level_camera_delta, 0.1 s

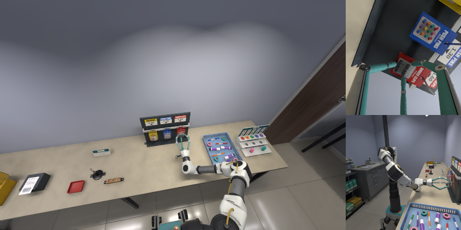R 74 949 643, -14 -5 99, 2 -100 -5, 50, tips 0 -30 199, 28 17 199, -27 16 199. Base. Camera 1100, 0 72 69, 100 0 0

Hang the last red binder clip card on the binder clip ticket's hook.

R499500502500500500485t500503500i487497497m513497497 B500500500
